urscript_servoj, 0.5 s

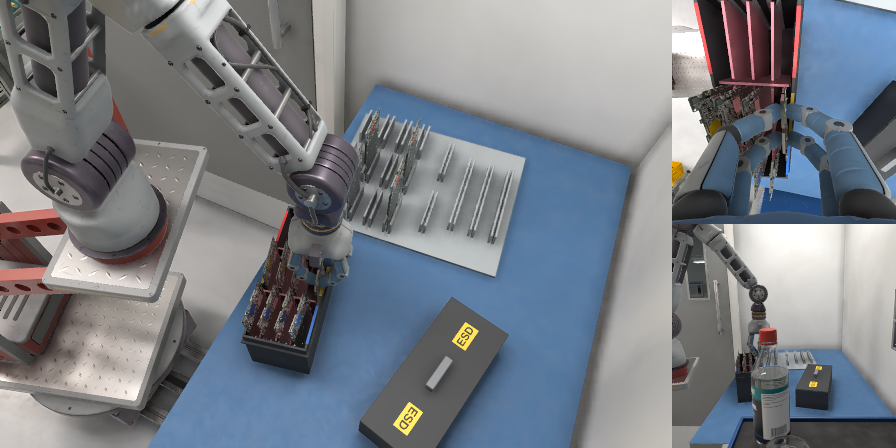R joints 10 15 129 -1 38 -7, 676 -69 151, -4 0 -100, 100 -3 -4, 0, tips 18 -8 146, 18 8 146, -18 9 146, -18 -8 146. Torso joints 384. Base. Camera 763 -469 916, -8 54 -84, 99 14 0
servoj([0.1704, 0.2612, 2.2539, -0.0158, 0.6697, -0.1309])
rq_move(255)
set_thumb([0.018, -0.008, 0.146])
set_index([0.018, 0.008, 0.146])
set_middle([-0.018, 0.009, 0.146])
set_ring([-0.018, -0.008, 0.146])
set_torso([0.384])
set_base([0.000, 0.000, 0.0000])

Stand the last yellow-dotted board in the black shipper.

servoj([0.1704, 0.2684, 2.2525, -0.0150, 0.6641, -0.1228])
rq_move(251)
set_thumb([0.018, -0.009, 0.146])
set_index([0.018, 0.010, 0.146])
set_middle([-0.018, 0.010, 0.146])
set_ring([-0.018, -0.009, 0.146])
